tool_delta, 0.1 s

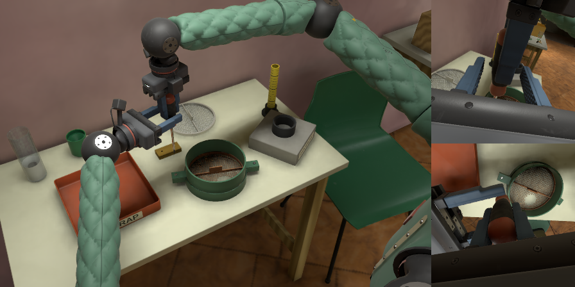R -124 656 827, 1 100 0, 69 -1 72, 28. L -126 664 825, 70 6 72, 72 0 -70, 56. Camera 940, 0 68 73, 100 1 0

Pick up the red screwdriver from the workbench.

R500500500500500500472 L500500500500500500499
